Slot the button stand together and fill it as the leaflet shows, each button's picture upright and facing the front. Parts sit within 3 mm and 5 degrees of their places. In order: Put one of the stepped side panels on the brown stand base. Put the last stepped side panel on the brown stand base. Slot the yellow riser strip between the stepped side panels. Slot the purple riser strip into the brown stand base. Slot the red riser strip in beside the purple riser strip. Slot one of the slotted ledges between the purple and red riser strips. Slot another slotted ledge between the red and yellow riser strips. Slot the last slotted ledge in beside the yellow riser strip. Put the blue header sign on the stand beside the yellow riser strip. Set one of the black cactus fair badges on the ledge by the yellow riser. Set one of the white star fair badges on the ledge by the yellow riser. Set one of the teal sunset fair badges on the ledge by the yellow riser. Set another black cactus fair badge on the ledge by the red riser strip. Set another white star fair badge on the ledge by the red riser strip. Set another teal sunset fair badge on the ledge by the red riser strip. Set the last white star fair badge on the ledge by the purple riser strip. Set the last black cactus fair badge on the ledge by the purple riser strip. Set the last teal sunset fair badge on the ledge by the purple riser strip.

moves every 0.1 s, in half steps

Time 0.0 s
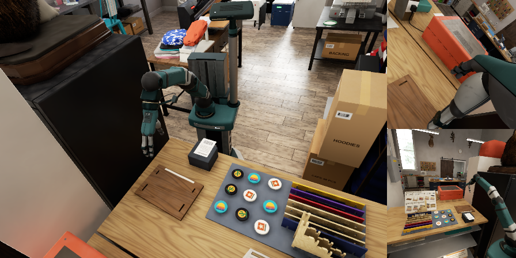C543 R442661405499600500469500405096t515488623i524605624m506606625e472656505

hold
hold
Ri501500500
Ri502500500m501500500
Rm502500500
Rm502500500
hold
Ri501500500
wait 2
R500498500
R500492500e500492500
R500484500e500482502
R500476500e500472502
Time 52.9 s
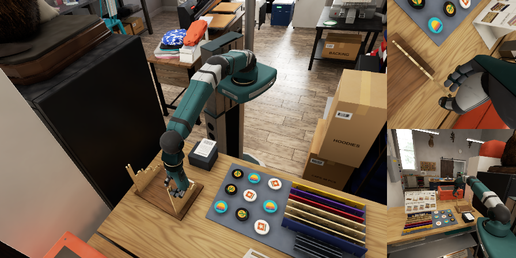C543 R454689371438578513563558449021t516529624i524565625m507564625e509613452

R493498503
R502500498
hold
hold
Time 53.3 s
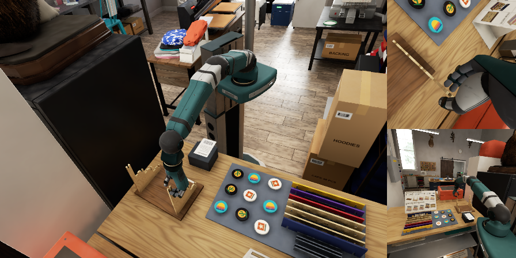C543 R454688371438578513563558449021t516529624i524565625m507564625e508614452

hold
R503482505
R505466507
R506462509
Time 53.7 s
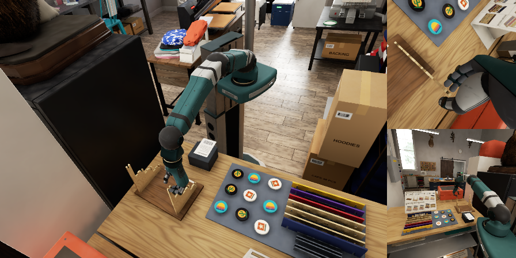C543 R454684372438578513563558449021t516529624i524565625m507564625e509611453

R506466509
R503478505
R502492502
hold
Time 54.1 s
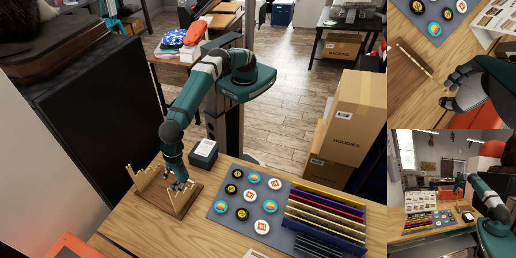C543 R455680373438578513563558449021t516529624i524565625m507564625e510607454

hold
R500458500
R500422500
R500442500
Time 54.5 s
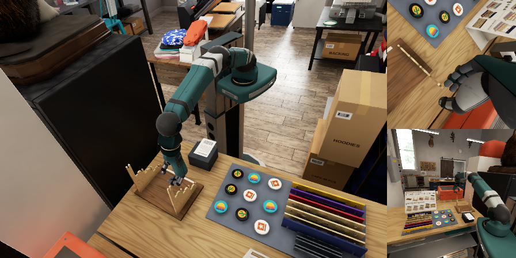C543 R455670373438578513563558449021t516529624i524565625m507564625e510606455

R500480500
R498500500
hold
hold
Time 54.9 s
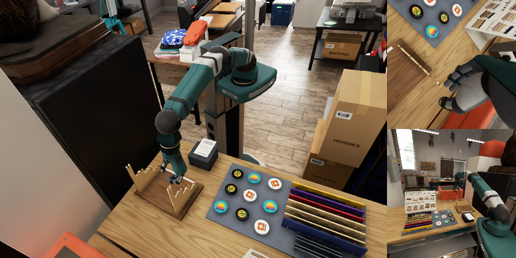C543 R455669373438578513563558449021t516529624i524565625m507564625e510606455

hold
B496500500
B484500500
B468500499
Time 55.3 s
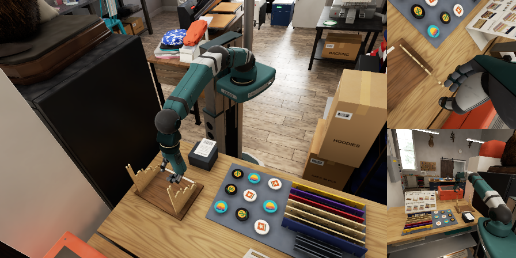C543 R453669375438578513563559449021t516529624i524565625m507564625e509606457

B456500497
B453500496
B459500497
B471500498
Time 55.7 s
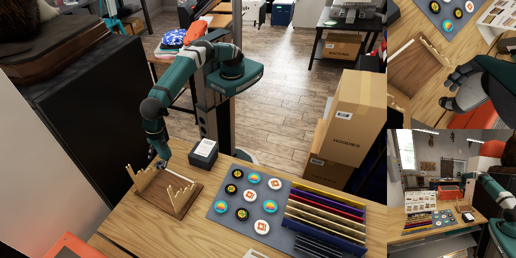C543 R440669391439578513563558448021t516529624i524565625m507564625e496606472

B487500499
B498500506
B501500519
R504500499 B501500533
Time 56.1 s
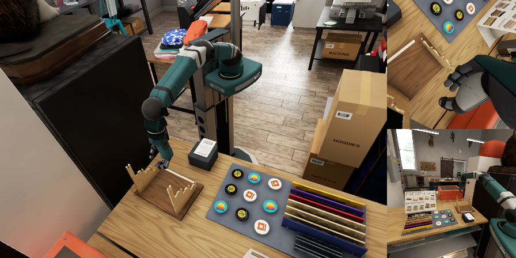C543 R444669389438578511564559451021t516529624i524565625m507564625e496606474

B500500545
R502498500 B500500554
B500500562
R502502498500498500500 B500500568
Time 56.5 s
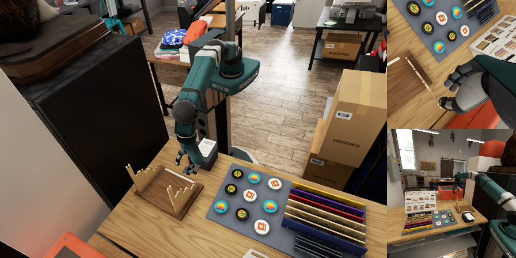C543 R473669379437578501572558462021t516529624i524565625m507564625e508606471

B500500572
B500500575
B501500575
B501500575
